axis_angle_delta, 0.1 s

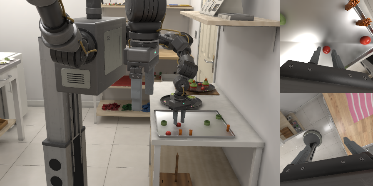R 386 -508 1302, 0 0 -100, 0 -100 0, 110. L 386 291 910, 0 0 -100, -70 -72 0, 36. Base. Camera 541 -1146 1521, -24 92 -30, 97 25 2

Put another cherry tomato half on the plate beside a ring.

right position: 0.0 0.0 0.0
left position: 0.0 0.0 -1.1; rotation: -0.81 -0.58 0.05 0.1; gripper: 3.4
base: 0.0 0.0 0.0
